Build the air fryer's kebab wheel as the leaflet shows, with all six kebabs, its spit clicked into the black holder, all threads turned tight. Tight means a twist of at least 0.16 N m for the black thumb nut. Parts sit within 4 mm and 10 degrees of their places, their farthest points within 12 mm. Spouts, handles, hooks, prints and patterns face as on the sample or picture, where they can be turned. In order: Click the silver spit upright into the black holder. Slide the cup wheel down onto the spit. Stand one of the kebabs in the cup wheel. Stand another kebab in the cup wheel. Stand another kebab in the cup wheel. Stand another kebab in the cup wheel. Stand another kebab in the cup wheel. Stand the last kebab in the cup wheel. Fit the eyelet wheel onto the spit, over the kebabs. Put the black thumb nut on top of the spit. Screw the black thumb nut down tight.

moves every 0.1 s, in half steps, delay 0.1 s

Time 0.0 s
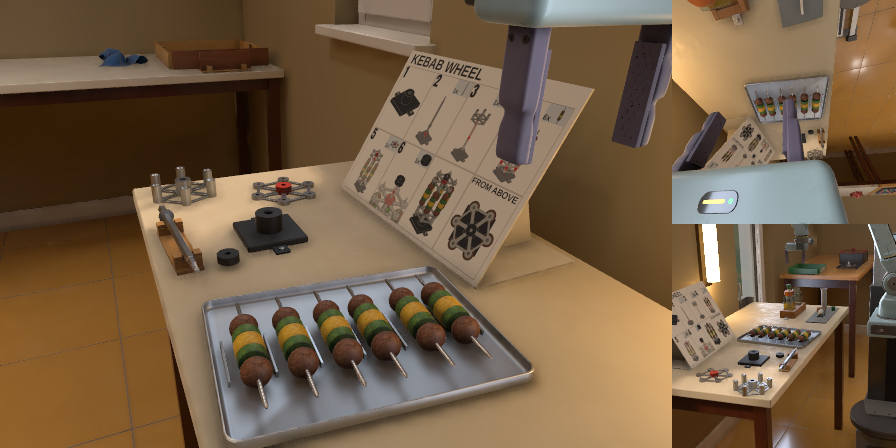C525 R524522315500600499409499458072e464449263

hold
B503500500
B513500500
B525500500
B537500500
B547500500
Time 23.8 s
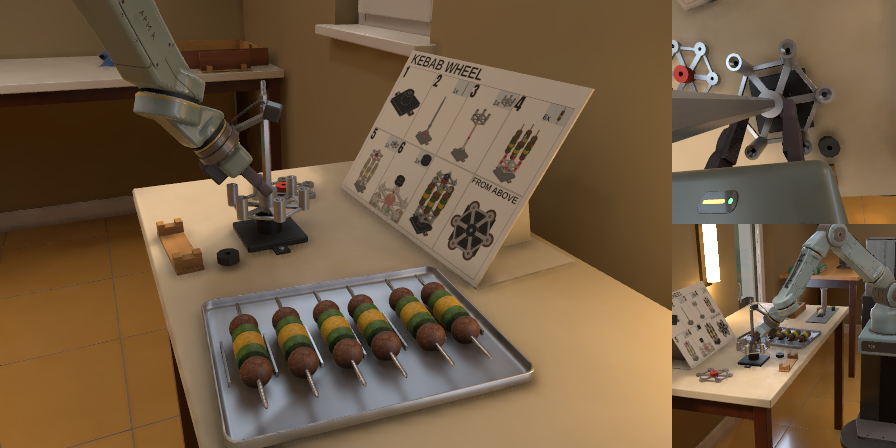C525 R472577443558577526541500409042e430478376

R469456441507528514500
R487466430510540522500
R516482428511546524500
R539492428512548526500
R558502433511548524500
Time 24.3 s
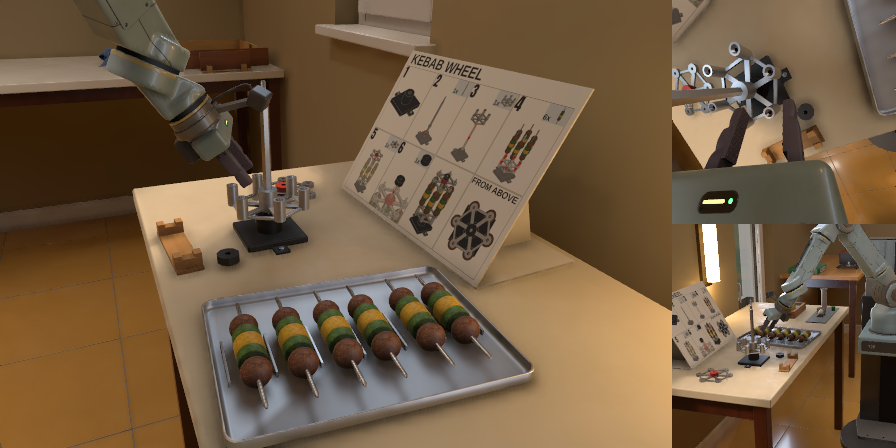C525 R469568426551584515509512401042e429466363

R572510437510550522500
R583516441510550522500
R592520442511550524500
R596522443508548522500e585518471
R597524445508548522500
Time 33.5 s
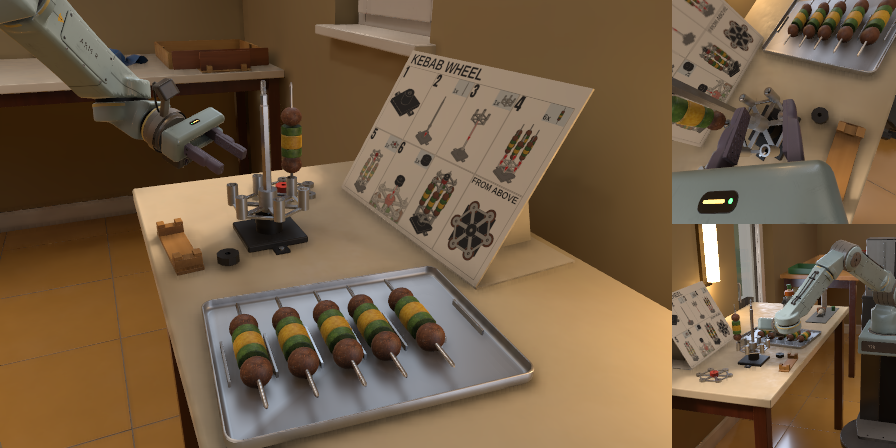C525 R459565430581541458447519417041e405492389

R566516414539518537500
R577518420537518537500
R583520424537516535500
R587520429536516534500
R584520434536514534500
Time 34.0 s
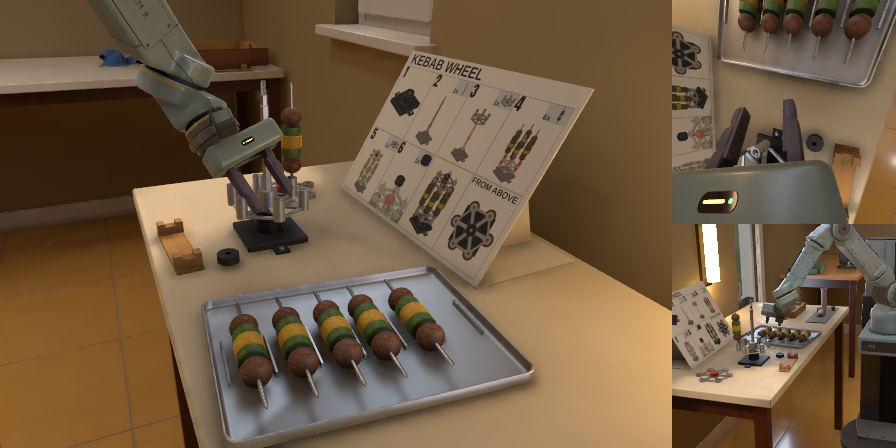C525 R478570406554578469427525436041e431471369

R585522441536514534500e572480437
R586522445536514534500e566492448
R586524449536512534500e578502445
R583524452534512534500e588512439
R578524456533512532500e593522435
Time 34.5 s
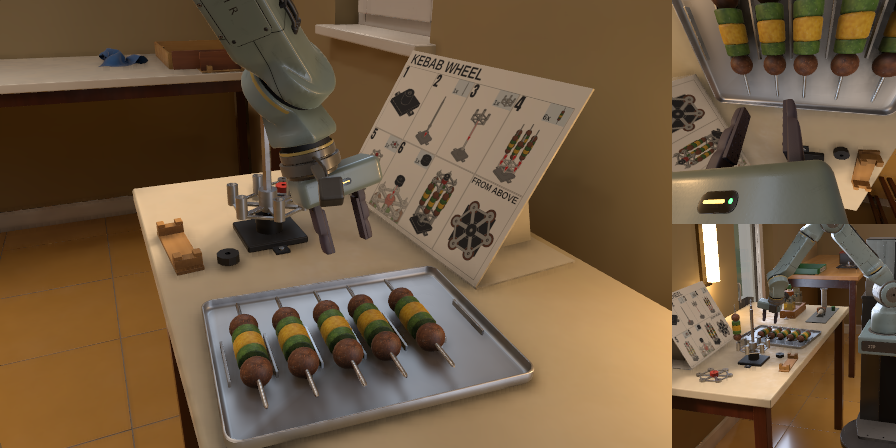C525 R501577390522597493412516454041e452466352

R573526460533512531500e593530434
R564524466530510529500e584534439
R547518476524506523500e567532450
R527510488514504514500
R511504496507502506500
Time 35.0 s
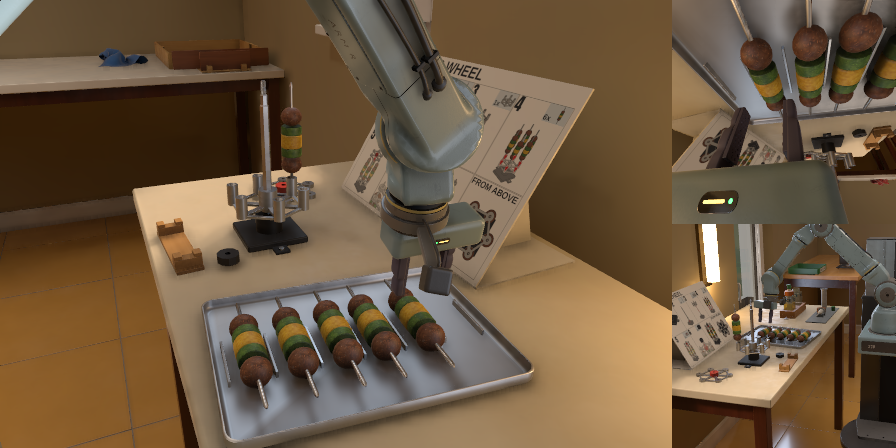C525 R520583379495598520406502466041e475474335

hold
hold
hold
hold
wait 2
R498516501
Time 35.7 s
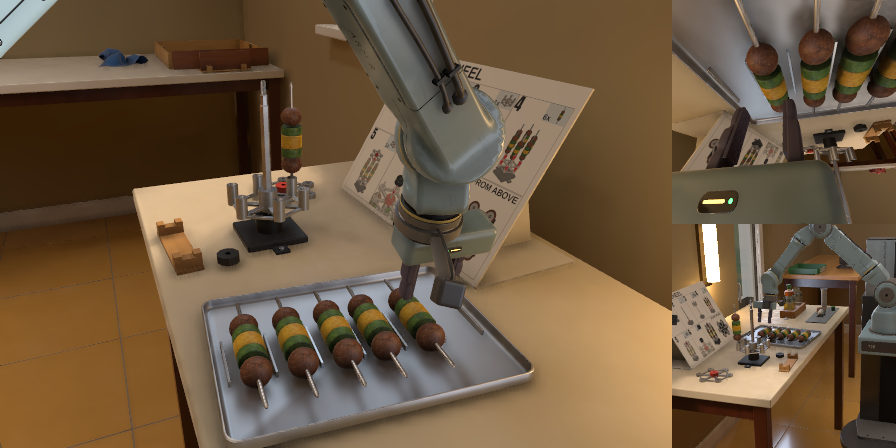C525 R521583379493597522406500467041e477475333

R495532504501500502500
R492544507
R495544508
R495538508
R498526507
